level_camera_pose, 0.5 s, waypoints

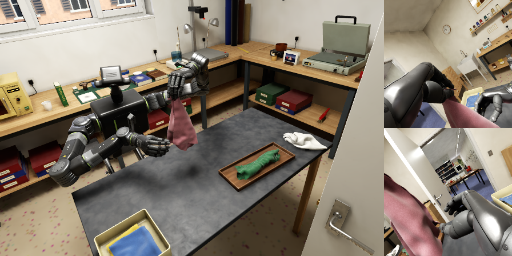R -157 594 815, 98 20 8, 13 -28 -95, 28, tips 15 25 124, 21 68 125, 4 69 126, -12 69 122, -27 71 109. L -117 396 875, -36 76 -54, 42 64 64, 0, tips 15 -39 125, 21 -53 126, 2 -48 125, -12 -47 122, -28 -49 109. Base. Camera 823, -4 54 84, 100 8 0
R461649454598520508513472405028t500500500i500500500m500500500r500500500l500500500 L471599469464576446542564564000t500500500i500500500m500500500r500500500l500500500 B500500500

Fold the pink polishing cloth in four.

R467649454598519507513468406028 Lt505461480i498524489m503509495
